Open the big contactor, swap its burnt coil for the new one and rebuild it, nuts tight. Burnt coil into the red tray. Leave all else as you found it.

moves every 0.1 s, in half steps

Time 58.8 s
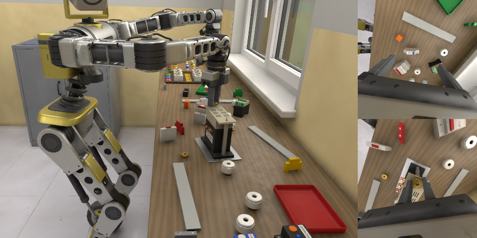C523 R534587498500600500555500583026e483534448 L538570583500600500597500523110e484525630

R500500500500388500500
R500500500500392500500e500500500
R500500500500418500500
R500500500500446500500
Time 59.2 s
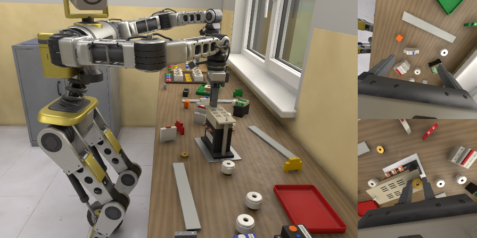C523 R534587498500600500491500600026e483534448 L538570583500600500597500523110e484524630

R500500500500460500500
R500500500500462500500
R500500500500462500500
R500500500500458500500
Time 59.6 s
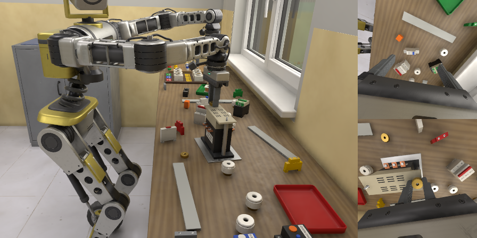C523 R534587498500600500463500593026e483534448 L538570583500600500597500523110e484524630

R500500500500434500500e500498500
R500500500500412500500
R500500500500422500500
R500500500500446500500
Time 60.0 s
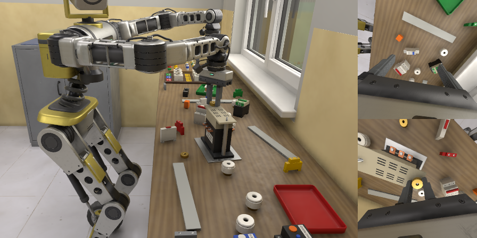C523 R534587498500600500421500562026e483535448 L538570583500600500597500523110e484524630

R500500500500460500500
R500500500500462500500
R500500500500462500500e500496500
R500500500500458500500
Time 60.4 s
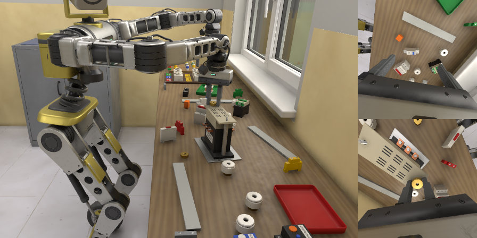C523 R534587498500600500407500537026e483535448 L538570583500600500597500523110e484524630

R500500500500434500500
R500500500500412500500
R500500500500422500500
R500500500500446500500e500498500
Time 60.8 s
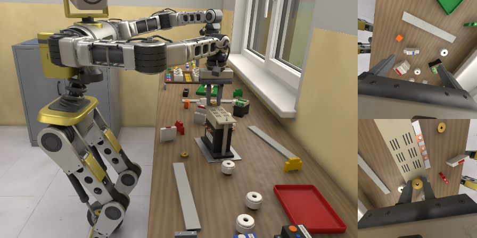C523 R534587498500600500401500485026e483535447 L538570583500600500597500523110e484524630

R500500500500460500500
R500500500500462500500
R500500500500462500500
R500500500500458500500
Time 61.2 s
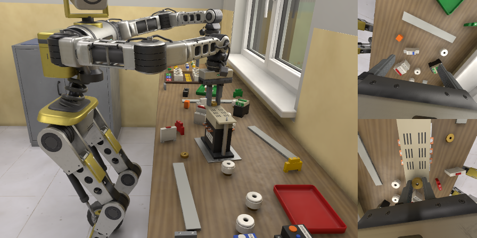C523 R534587498500600500410500457026e483535447 L538570583500600500597500523110e484524630

R500500500500434500500
R500500500500406500500e501494502
R500500500500392500500
R500500500500392500500
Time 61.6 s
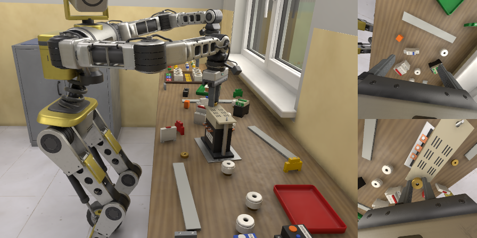C523 R534587498500600500456500410026e483535447 L538570584500600500597500523110e484525630

R500500500500418500500
R500500500500446500500
R500500500500460500500
R500500500500462500500
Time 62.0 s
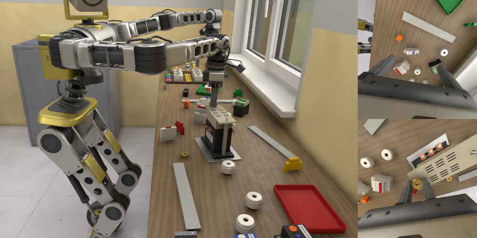C523 R534587498500600500495500400026e483536448 L538570583500600500597500523110e484525629

R500500500500462500500e500494500
R500500500500458500500
R500500500500434500500
R500500500500414500510
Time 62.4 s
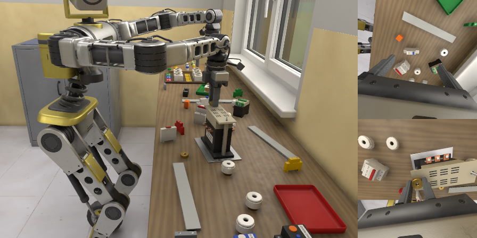C523 R534587498500600500536500407026e483535448 L538570583500600500597500523110e484525630

R500500500500436500500
hold
R500498500500496500500
hold
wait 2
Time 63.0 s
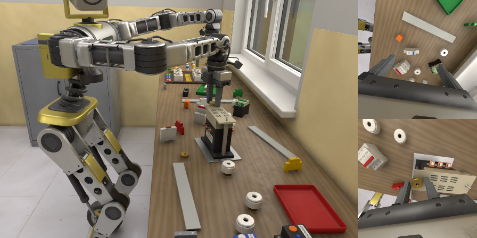C523 R534587498500600500554500416036e483536448 L538570583500600500597500523110e484525630

R500500500500544500500e500496500
R500500500500586500500
R500500500500604500500
R500502500500606500500e500498500
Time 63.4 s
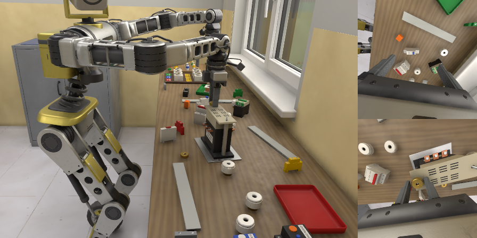C523 R534587498500600500507500400036e483536448 L538570583500600500597500523110e484525630

R500502500500608500500
R500500500500608500500
R500500500500606500500e500498500
R500500500500606500500
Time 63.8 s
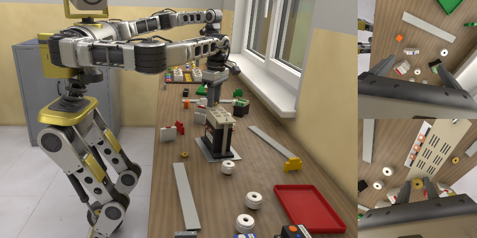C523 R534587498500600500435500424036e483535447 L538570583500600500597500523110e484524630

R500500500500606500500
R500502500500606500500e501494502
R500500500500606500500
R500498500500606500500
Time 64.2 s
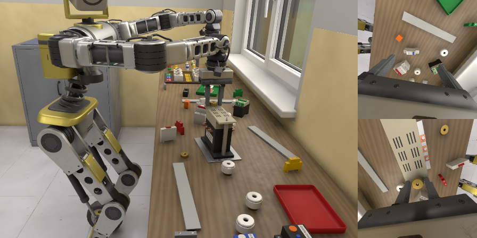C523 R534587498500600500400500491036e483534447 L538570584500600500597500523110e484525630

R498498501500608500500
R500502500500608500500e501494502
R500502500500606500500
R500500500500606500500
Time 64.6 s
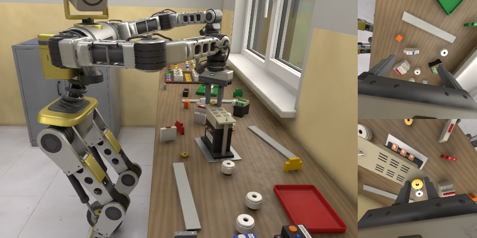C523 R534587498500600499423501564036e483534448 L538570583500600500597500523110e484525630

R498500501502606499500
R500500500502606499500
R499500498500606500500e500494500
R500500500501606502500
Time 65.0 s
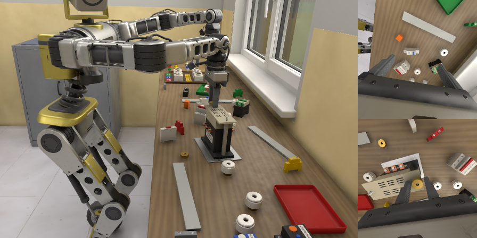C523 R534587498500600500490500600036e483534447 L538570583500600500597500523110e484525630

R500500500500606500500
R500502500500608500500
R500500500500608500500e500496500
R500500500500606500500
